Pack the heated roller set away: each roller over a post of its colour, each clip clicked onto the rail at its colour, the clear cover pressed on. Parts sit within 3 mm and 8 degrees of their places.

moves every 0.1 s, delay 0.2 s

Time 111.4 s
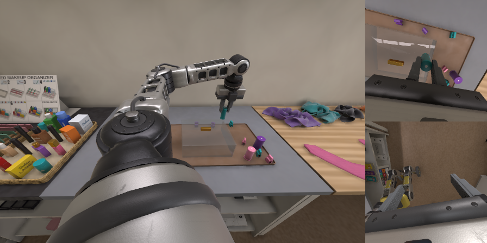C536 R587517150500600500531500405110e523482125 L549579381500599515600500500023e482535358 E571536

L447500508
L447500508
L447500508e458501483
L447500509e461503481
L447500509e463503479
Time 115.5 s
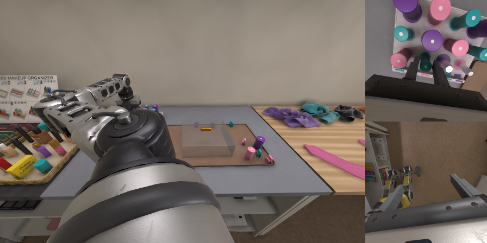C536 R587518150500600500531500405110e523483125 L430599401500599513600500500031e420544322 E571536

L534477492499500500500
L546485489e502499504
L552492487499500500500
L554496486498500499500
L555497486
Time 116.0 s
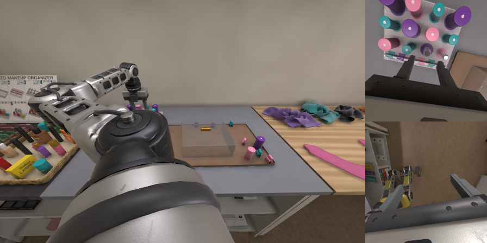C536 R587517150500600500531500405110e523482125 L446587397500599513600500500052e420540322 E571536

L555499487
L555500487498501500500
L555500486e518501522
Re501501499 L555500486498500500500e520501523
L555500487e524499525
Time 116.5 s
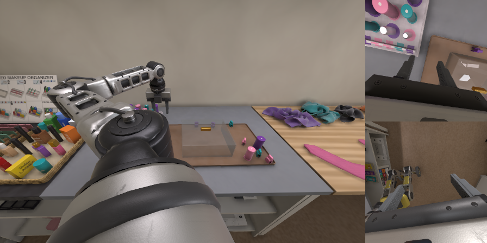C536 R587517150500600500531500405110e523483125 L476586389500600510600500499052e425539330 E571536

L555500487
L555499487499500499500
L554501486498500499500
L555500486
L555500487499500500500
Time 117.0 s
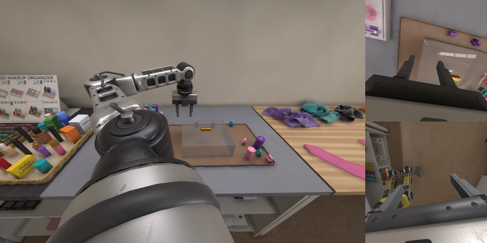C536 R587517150500600500531500405110e523483125 L506587381500600508600500500052e439538343 E571536

L555500487498500500500
L554500486
L554500486499500499500
L555501487499500499500
L555502487
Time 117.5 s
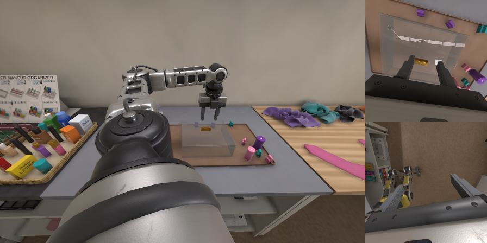C536 R587517150500600500531500405110e523483125 L535587373499600505600501500052e463536355 E571536

L555502487499501500500
Re500501500 L554504487e552496499
L554506486499500499500
L554507487499500499500
L553510487498500499500
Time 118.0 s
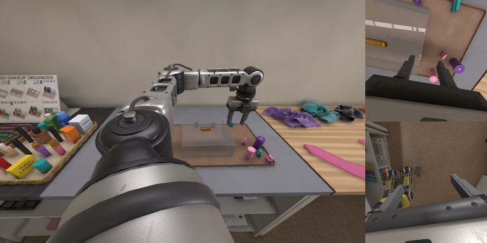C536 R587517150500600500531500405110e523483125 L565588365499600503600501499052e491535357 E571536

L550514488
L544517489
L532518492500500500500
L520516496
L509509499
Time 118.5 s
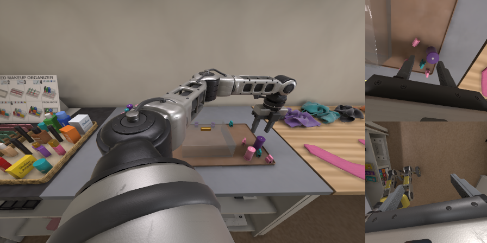C536 R587517150500600500531500405110e523483125 L591595358500600500600500500052e518537349 E571536

hold
hold
hold
hold
hold
L500510500
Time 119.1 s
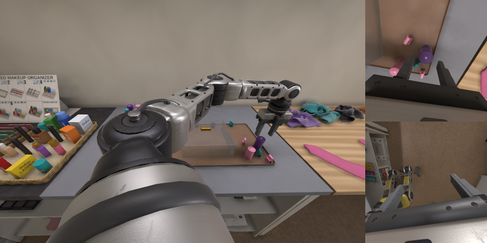C536 R587517150500600500531500405110e523483125 L595598357500600500600500500052e524539346 E571536

L500520500499500500500
L500522500
L500518501e501505498
L500513500e501502499
L500509500
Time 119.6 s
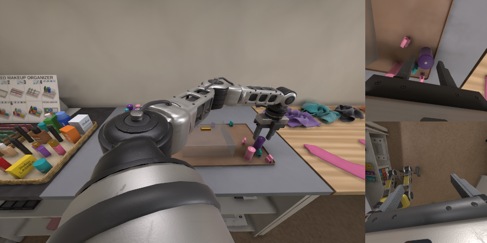C536 R587517150500600500531500405110e523483125 L595606357500600499600500500052e524542345 E571536

hold
hold
L500500500500500500460
L500501500500500500460
L500500500500500500460
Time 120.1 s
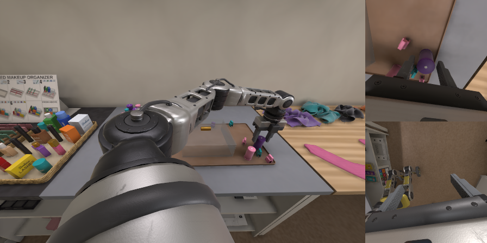C536 R587517150500600500531500405110e523483125 L595608357500600500600500500052e525542345 E571536

L500500500500500500490
L500500500500500500490
L500500500500500500490
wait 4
L500489500
L498476500
L493463502
L486457504
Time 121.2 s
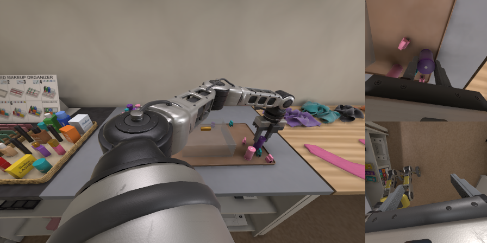C536 R587517150500600500531500405110e523483125 L595607357500600499600500500036e525542345 E571536

L475458507
L464464509
L456472511500500500500e457488517
L452480513e454492515
L449487514e450496511
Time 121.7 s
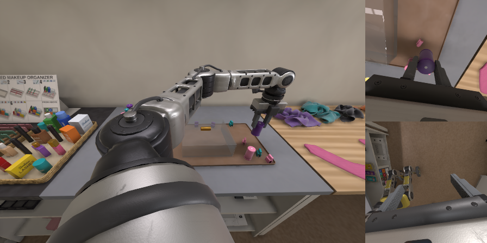C536 R587517150500600500531500405110e523483125 L585586360500600500600500500036e513534352 E571536

L448492514
L447496514
L448498514
L447500514
L447500514
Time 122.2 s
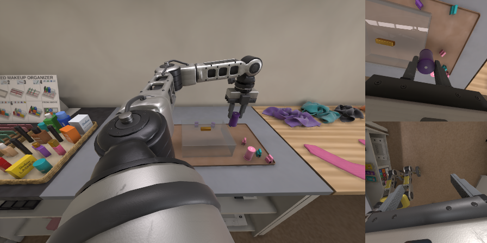C536 R587517150500600500531500405110e523483125 L557579368501600500600499500036e486533357 E571536

L448500514
L448500514
L447500514
L447500514
L448500514e466508482
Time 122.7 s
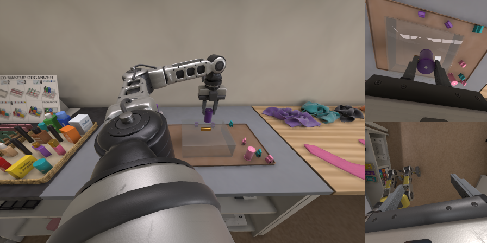C536 R587517150500600500531500405110e523483125 L529579376501600500600499500036e461536354 E571536

L448500514e470509483
L448500514
L447500514
L448500514
L448500514e479496482
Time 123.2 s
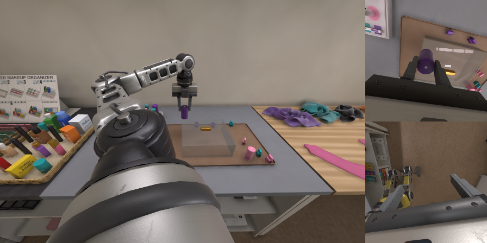C536 R587517150500600500531500405110e523483125 L500579384501600500600499500036e441539344 E571536

L448500514e482494484
L447501514e485495486
L448501514e487500486
L448501514e490500489
L450502514e494498494
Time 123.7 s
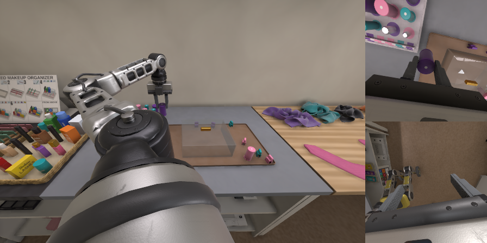C536 R587517150500600500531500405110e523483125 L471580393501600500600499500036e430538335 E571536

L455503512e496497496
L465503509e498499498
L476503506
L488502504
hold
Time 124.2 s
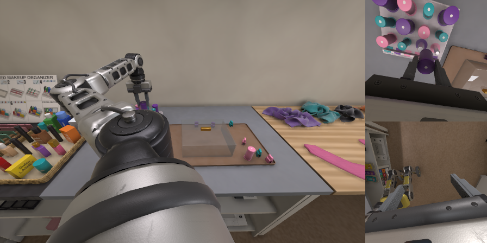C536 R587517150500600500531500405110e523483125 L448581399501600500600499500036e427537331 E571536

hold
hold
L501508500
L501516500
L500519500
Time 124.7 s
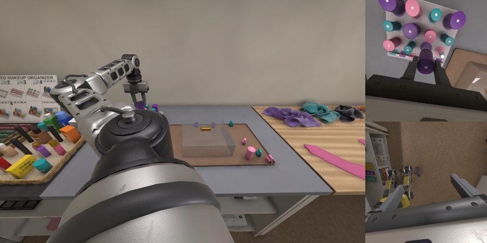C536 R587517150500600500531500405110e523483125 L443582401500600500600500500036e427538331 E571536

L500519500
L500522500
L500525500
L500521500
L500514500
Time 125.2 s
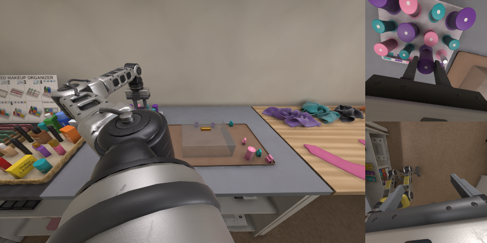C536 R587517150500600500531500405110e523483125 L444592401500600500600500500036e426541331 E571536

L500508500
L500505500500500500510
L500502500500500500508
hold
hold
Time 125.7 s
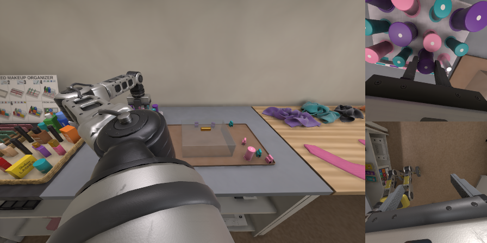C536 R587517150500600500531500405110e523483125 L444599401500600500600500500041e426543330 E571536

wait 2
L500488500
L501475499500500500503
L509466496499497500500
L519462492499494500500
L531467487500493500500e500496500
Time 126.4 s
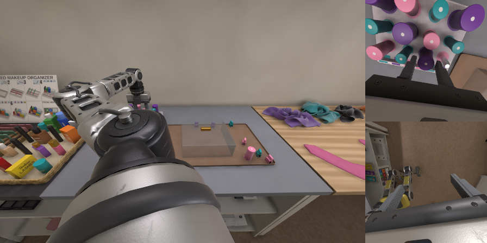C536 R587517150500600500531500405110e523483125 L444594401500600500600500500044e426541330 E571536

L541475482500492500500e500494501
L547484479500492500500e500490502
L550491478500492500500e504492504
L551495478499492500500
L551497478499493500500
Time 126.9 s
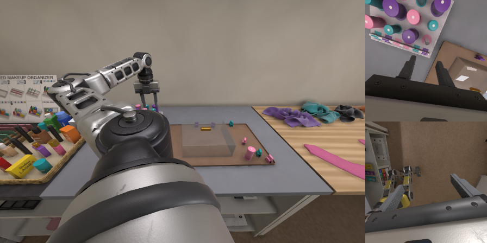C536 R587517150500600500531500405110e523483125 L461578393500600500599500513047e426536331 E571536

L552498478500493500500
L551500478500492499500
L551501478499492499500
L551500478499492499500e522502520
L551500478500492500500e527504522
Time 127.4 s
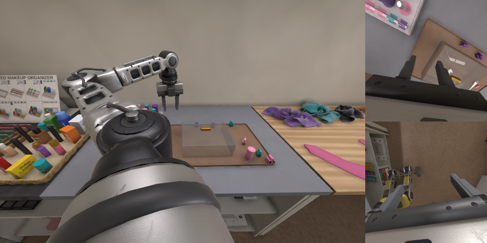C536 R587517150500600500531500405110e523483125 L486577381499600500597500526047e432534337 E571536

L550500478500492500500
L550500478500492499500
L551501478500492499500
L551502478500492500500
L551503478500492500500
